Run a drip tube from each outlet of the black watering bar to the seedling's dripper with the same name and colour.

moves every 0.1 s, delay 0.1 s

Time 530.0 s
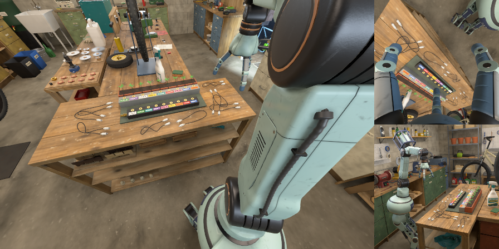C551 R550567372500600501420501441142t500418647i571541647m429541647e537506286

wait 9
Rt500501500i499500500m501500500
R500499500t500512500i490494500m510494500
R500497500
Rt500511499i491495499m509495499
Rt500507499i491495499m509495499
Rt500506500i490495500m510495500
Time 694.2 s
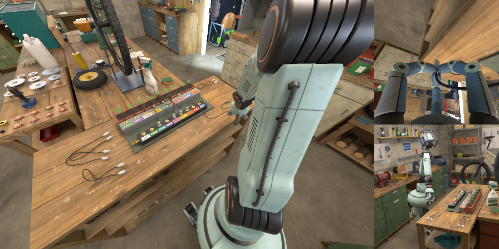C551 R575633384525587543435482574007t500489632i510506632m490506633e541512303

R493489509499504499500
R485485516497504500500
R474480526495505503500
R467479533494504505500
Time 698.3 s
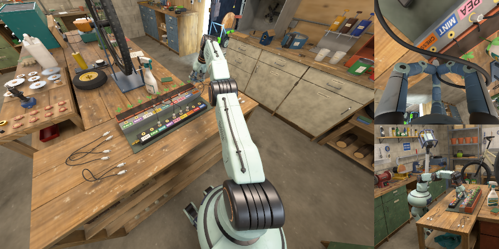C551 R515621448476596513417473549002t500491631i508505631m492504632e536576355

hold
hold
hold
hold
Re499495497
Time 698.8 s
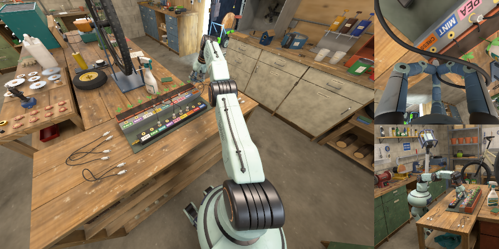C551 R515621448476596513417473549002t500491631i508505631m492504632e536577355

R499500500
R498500499 B500499500
R498501498 B500497500
R498499498 B500496500
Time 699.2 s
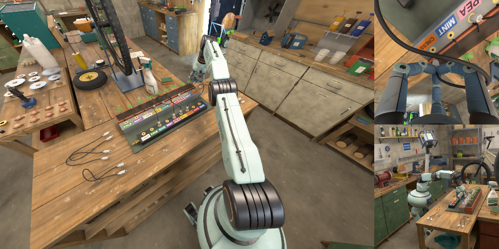C551 R514621448476596513417473549002t500491631i508505631m492504632e536574355

R497499497 B500495500
R495500496 B500495500
R494500496 B500494500
R494500496 B500493500
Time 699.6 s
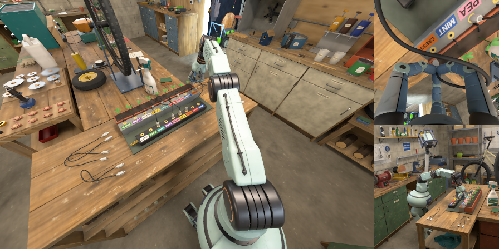C551 R513621447476596513417473549002t500491631i508505631m492504632e534568352

R494500495 B500491500
R493499495 B500491500
R492500494 B500490500
R492500493 B500489500
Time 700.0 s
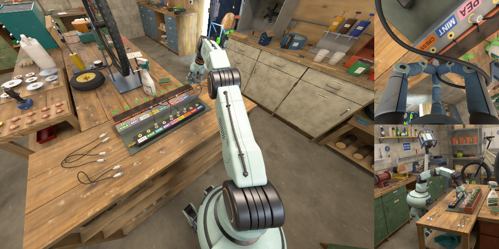C551 R510621445476596513417473549002t500491631i508505631m492504632e532562350

R492500493 B501489500
R491500493 B501488500
R489500492 B500487500
R489500492 B500486500
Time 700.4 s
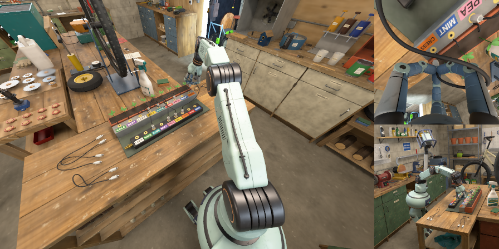C551 R506621442476596513417473549002t500491631i508505631m492504632e530556347

R490499492 B500486500
R488500491 B500486500
R488500491 B500485500
R488499490 B500484500
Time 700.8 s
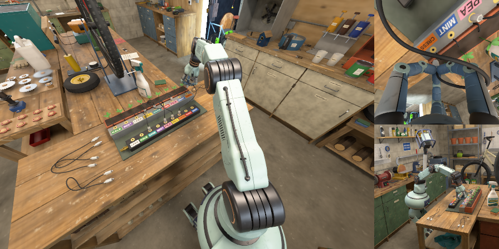C551 R501621438476596513417473549002t500491631i508505631m492504632e528551344

R489500491 B500484500
R488500490 B501484500
R486500489 B501483500
R486500490 B500483500
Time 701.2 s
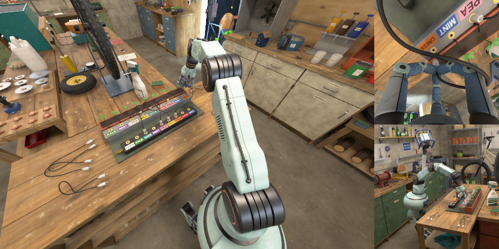C551 R496621434476596513417473549002t500491631i508505631m492504632e525547341

R488500490 B500483500
R487499489 B500483500
R486500490 B500483500
R487500490 B500483500
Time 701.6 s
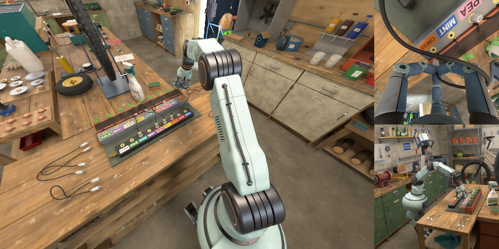C551 R490621429476596513417473549002t500491631i508505631m492504632e523542338

R487500489 B501483500
R487500490 B501483500
R486500490 B500483500
R486500490 B500483500
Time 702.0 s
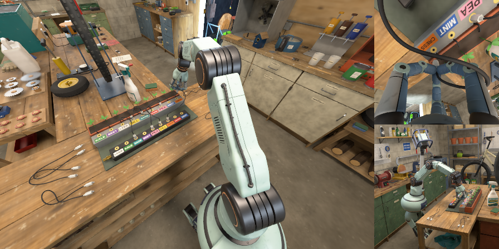C551 R485621425476596513417473549002t500491631i508505631m492504632e520540335

R488500489500501500500 B500483500
R487500490 B500483500
R487500490 B500484500
R488500491 B500485500
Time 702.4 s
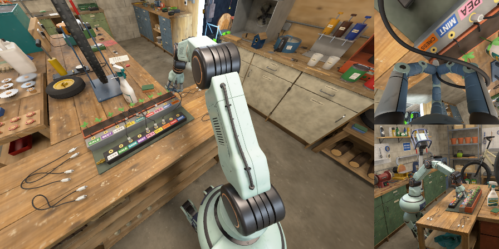C551 R478621420476596513417473549002t500491631i508505631m492504632e518537332

R488500491 B501485500
R489499491 B501485500
R490500492 B500486500
R490500492 B500486500
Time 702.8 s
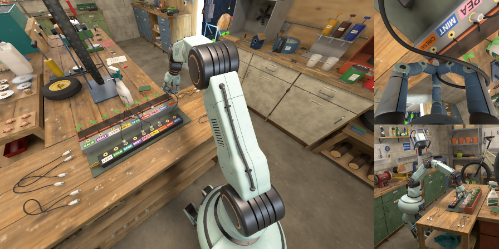C551 R473621416476596513417473549002t500491631i508505631m492504632e516535329

R490499492 B500487500
R490500493 B500488500
R491501493 B500489500
R491500493 B500489500
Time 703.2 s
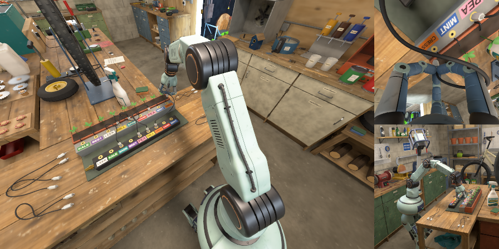C551 R469621413476596513417473549002t500491631i508505631m492504632e514534327

R492499494 B500490500
R493500495 B500491500
R494500495 B501492500
R494500495 B501492500
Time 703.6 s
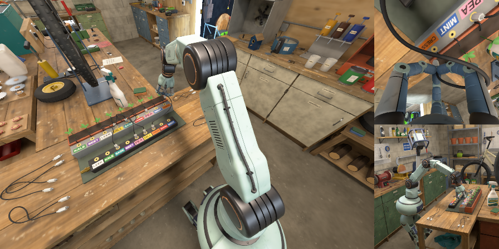C551 R465621410476596513417473549002t500491631i508505631m492504632e513534326

R495500496 B500493500
R496500497 B500495500
R497500497 B500496500
R497500497 B500496500
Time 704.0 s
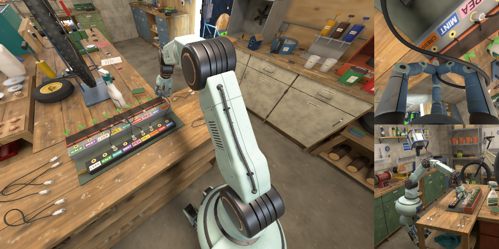C551 R463621409476596513417473549002t500491631i508505631m492504632e512533325

R498500498
R499500499 B500498500
hold
R499500500
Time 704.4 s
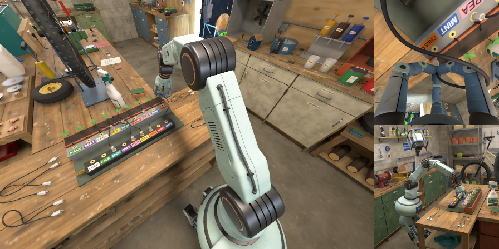C551 R463621408476596513417473549002t500491631i508505631m492504632e512533325

hold
hold
R499499500500496499500
R499499500501491498500
R498499500501484497500
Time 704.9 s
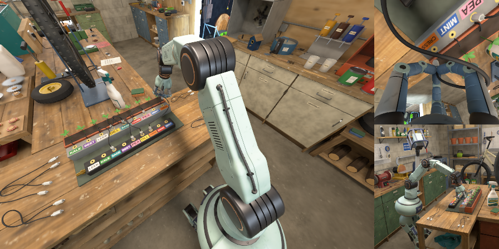C551 R462621408477596512416473547002t500491631i508505631m492504632e512533325

R497499499501478495500
R497499499502474495500
R497500500502472495500
R498501500501471494500
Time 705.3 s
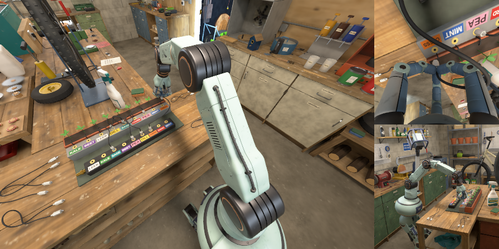C551 R461620407480598508404478519002t500491631i508505631m492504632e510536327

R498500500500472495500
R498501500500472495500
R499501500500472496500
R498502499500471496500
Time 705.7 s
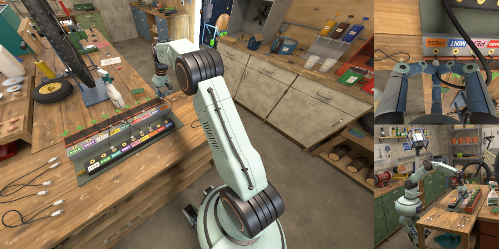C551 R461621407486599501404486477002t500491631i508505631m492504632e508541330

R497502500500472496500
R497502500499472496500
R498503499498472497500
R498503500498473498500
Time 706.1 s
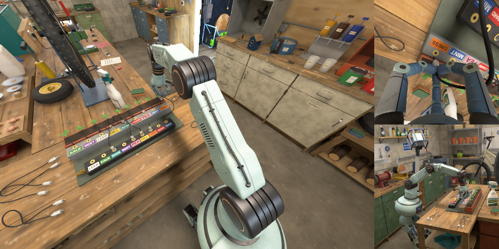C551 R460622407493600496422491438002t500491631i508505631m492504632e505547333

R498502500498474498500
R498502499499480498500
R498502499499488499500
hold
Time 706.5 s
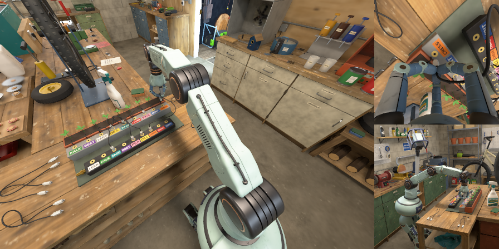C551 R459623407498600491449492414002t500491631i508505631m492504632e502553336

R500500500500498500500
hold
hold
hold
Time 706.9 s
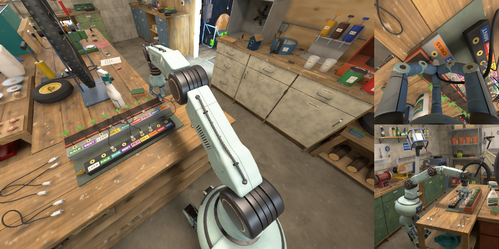C551 R459623407499600491454492412002t500491631i508505631m492504632e501554336

R500506500
R501512501
R501516501
R500518500
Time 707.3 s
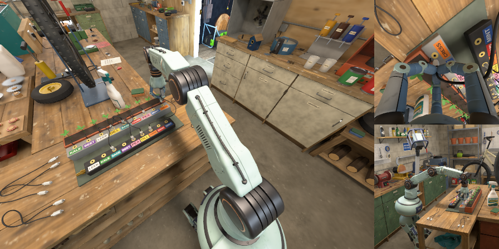C551 R459626407499600491454492412002t500491631i508505631m492504632e501555336

R500515500
R500510500
R500508500
R500510500
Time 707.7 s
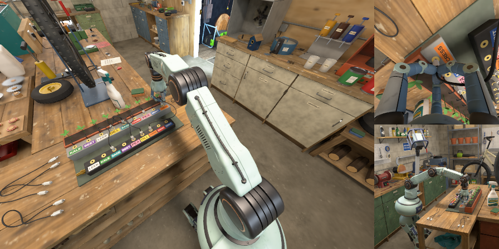C551 R459632407499600491454492412002t500491631i508505631m492504632e501556337

R500514500
R500516500
R500518500
R500518500
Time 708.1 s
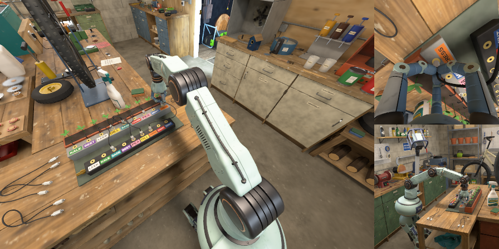C551 R459634407499600492454492412003t500491630i509505631m492505630e501556338

R499515500
R499513500
R499507500
R499500500
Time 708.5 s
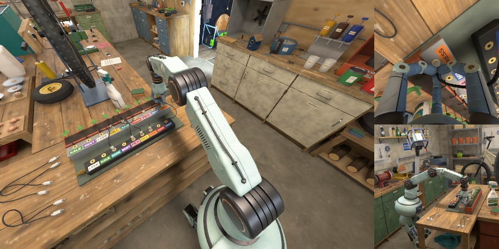C551 R459635407499600492454492412003t500491630i509506630m492505630e500557338

R500497500
R500495500
R500495500
hold
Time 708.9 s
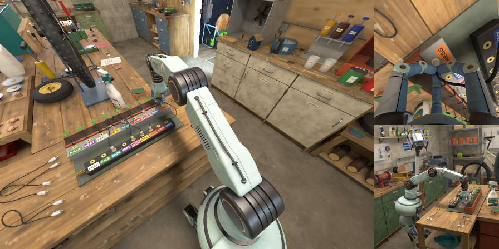C551 R459634407499600491454492412002t500491631i509505632m493504632e501556337

hold
R500498500
R500500500
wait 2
R500499500t500506496i491495493m509495493
Rt500499499i498499497m502499497
R500498500t500491501i506504500m493504500
R500496500t500489501i509505501m490506501
R502489502t500490501i510506501m489507501
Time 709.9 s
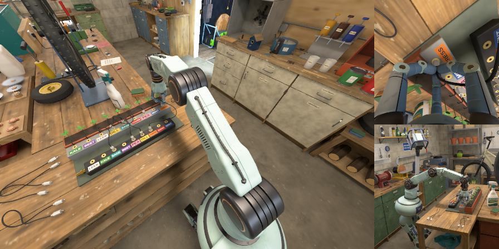C551 R459633407499600491454492412009t500486632i511506631m490505631e501556337

R505483504i506503501m494504501
R513478509i502501500
R521475514
R525471515
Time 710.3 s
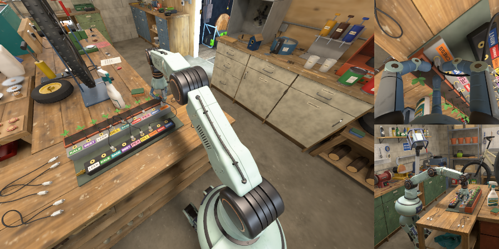C551 R463625410499600491454492412025t500479632i518510633m482510632e504556338

R526469512
R524466505
R521465498
R517464492
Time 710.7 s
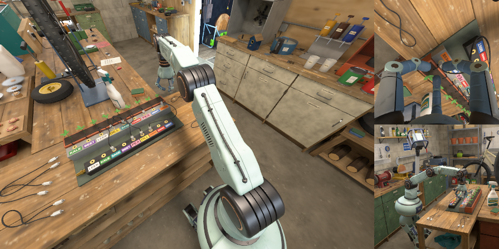C551 R473613414499600491454492412025t500479632i518510633m482510632e508554339

R514466489
R510474490
R506484494
R502493497
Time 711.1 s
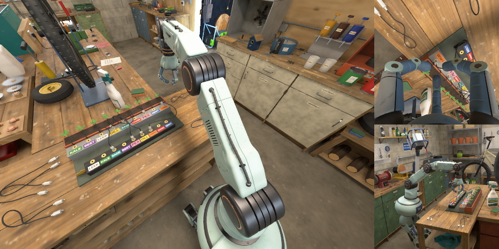C551 R479598410499600491454492412025t500479632i518510633m482510632e512544335

hold
R500500500
hold
R501500500t500501500
R507500498499501500500t500503499i496498498m503498498
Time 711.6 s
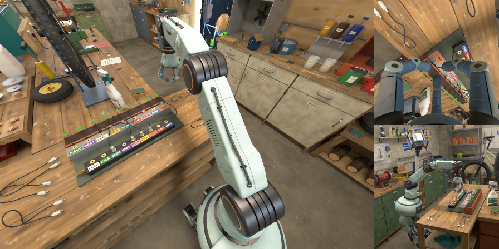C551 R479597409499600491454492412025t500479632i518510633m482510632e512544334

R515500496499502499500t500503500i498499500m502499500
R529500494498503499500t500503499i496498498m504498498
R541500491498504499500t500505498i493496496m507496496
R548500489500504500500t500501500i498499500m501499500
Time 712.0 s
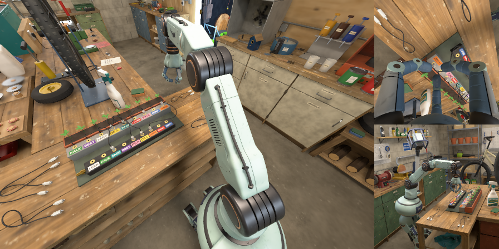C551 R489597407500599489450490414019t500482631i515509631m485509631e518536331

R550500487501504500500t500498501i502501502m498501502
R550500487502504500500t500497502
R549500488504504500500
R549502488504504500500
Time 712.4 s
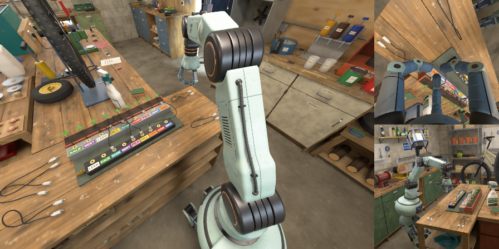C551 R508598403499600491446491416018t500482632i514508632m485509632e526527324

R548504488505504500500
R547509489505504499500
R544514489505503499500
R540521490504502499500
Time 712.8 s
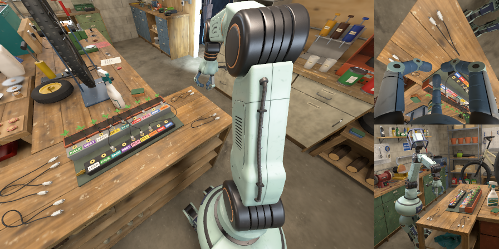C551 R529600398498600498441497420020t500482632i515509632m485509632e534518314

R536527491503501499500
R529532493503500499500
R523536494502499498500
R518538496501497498500
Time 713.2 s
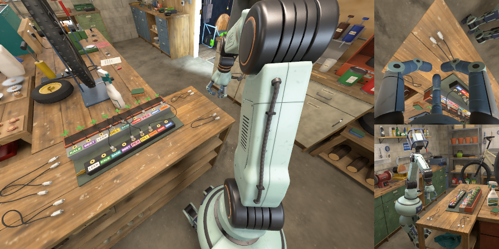C551 R545611394498600503439502421020t500482632i515509632m485509632e538516311

R513539498501497499500
R508541498500497499500
R504540499499496499500
R502539500498497500500
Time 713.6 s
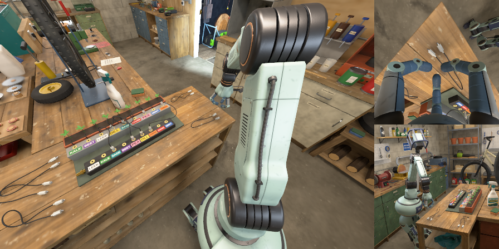C551 R551628392500600504443503418020t500482632i515509632m485509632e540519316

R500536501497498500500
R500527501
R500516500499500500500
R500508499
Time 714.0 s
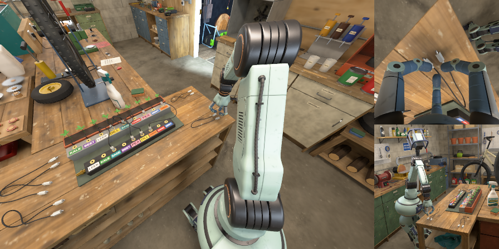C551 R551643392500600501446501416020t500482632i515509632m485509632e541526324

hold
hold
hold
R501505499
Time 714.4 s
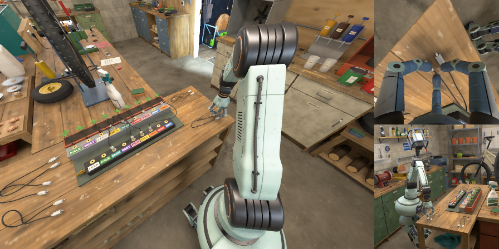C551 R551645392500600500445500416020t500482632i515509632m485509632e541527326

R501512497
R501520495
R501524495
R501520497
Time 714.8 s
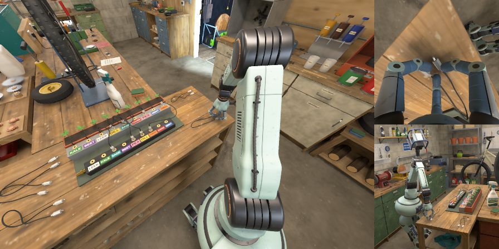C551 R552653390500600500445500416020t500482632i515509632m485509632e541529329

R501513499t500505500i496498500m504498500
R500506500
Rt500502499i498499499m502499499
Rt500504498i494496497m505497497
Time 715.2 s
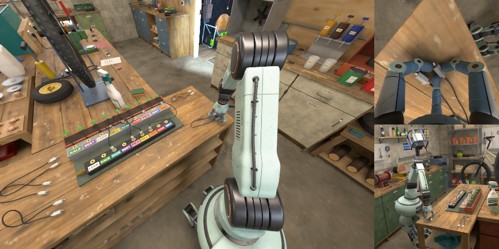C551 R552656390500600500445500416018t500483633i515509633m485508633e541531330

Rt500505497i493496496m506497496
hold
Ri494496497
hold
hold
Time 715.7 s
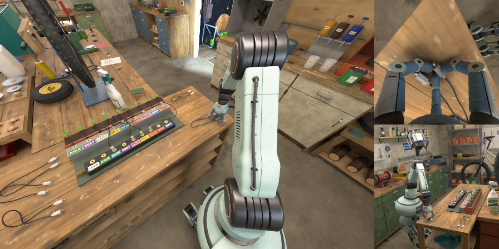C551 R552656390500600500445500416016t500484632i515509632m487506631e541531330

R499502496
R498502492
R496502486
R495502482
R496502483
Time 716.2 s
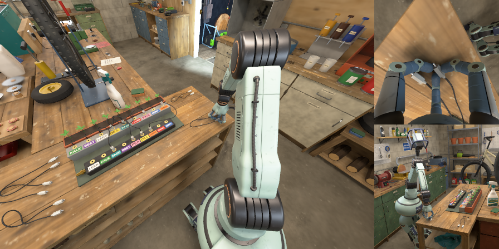C551 R551656386500600500445500416015t500484632i515509632m487506631e541528328

R497502488
R498502494
hold
hold
